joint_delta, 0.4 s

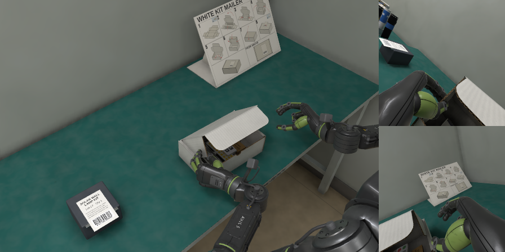R joints 24 50 -59 129 -26 -71 138, 480 -162 154, 70 48 -52, 66 -72 23, 43, tips 15 18 125, 24 76 125, 6 76 126, -10 40 66, -21 39 60. L joints 32 32 -73 104 -45 -77 169, 541 111 116, 87 -43 -23, -47 -87 -13, 1, tips 15 -40 124, 20 -57 126, 5 -56 125, -10 -43 56, -22 -42 51. Torso joints 429. Base. Camera -11 595 989, 55 -43 -71, -61 -79 0

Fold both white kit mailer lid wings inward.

R651538498536773476296509t500495500i500504500m500504500r500500500l500500500 L501500498498507508496499t500484494i500519492m500508496r500500500l501501501 B500500500
